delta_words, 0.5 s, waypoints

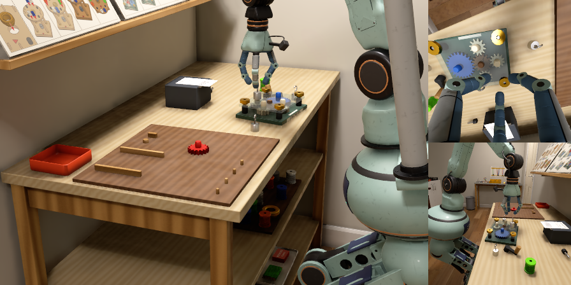R 118 440 1644, 0 100 -1, -93 -1 -36, 36, tips 0 -26 146, 22 13 146, -22 13 146. Base. Camera 554, 0 36 93, 100 1 0

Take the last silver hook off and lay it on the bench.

R right 5 up 2 away 49 tipaway 0 close 1t500499500i501500500m500500500 B500500500
